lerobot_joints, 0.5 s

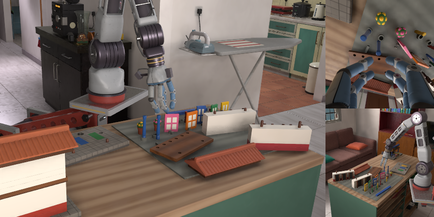R joints 34 11 131 19 27 -140, 668 -216 133, 26 0 -97, 0 100 0, 26, tips 18 -21 146, 18 21 147, -18 21 147, -18 -21 147. Torso joints 398. Base. Camera 1217 -1428 603, -39 86 -34, 90 43 5
{"j1.pos": 34.3, "j2.pos": 10.8, "j3.pos": 131.0, "j4.pos": 18.8, "j5.pos": 26.9, "j6.pos": -140.0, "grip.pos": 21, "thumb_x.pos": 18.4, "thumb_y.pos": -21.2, "thumb_z.pos": 146.3, "index_x.pos": 18.4, "index_y.pos": 21.0, "index_z.pos": 146.6, "middle_x.pos": -18.4, "middle_y.pos": 21.0, "middle_z.pos": 146.6, "ring_x.pos": -18.4, "ring_y.pos": -21.3, "ring_z.pos": 146.6, "t1.pos": 397.6, "forward.pos": 0.0, "left.pos": 0.0, "turn_left.pos": 0.0}

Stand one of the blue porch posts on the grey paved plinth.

{"j1.pos": 34.8, "j2.pos": 13.1, "j3.pos": 132.2, "j4.pos": 21.5, "j5.pos": 23.7, "j6.pos": -143.5, "grip.pos": 21, "thumb_x.pos": 18.4, "thumb_y.pos": -21.7, "thumb_z.pos": 146.5, "index_x.pos": 18.4, "index_y.pos": 20.9, "index_z.pos": 146.2, "middle_x.pos": -18.4, "middle_y.pos": 20.9, "middle_z.pos": 146.1, "ring_x.pos": -18.4, "ring_y.pos": -21.1, "ring_z.pos": 146.2, "t1.pos": 397.6, "forward.pos": -0.1, "left.pos": 0.0, "turn_left.pos": 0.0}
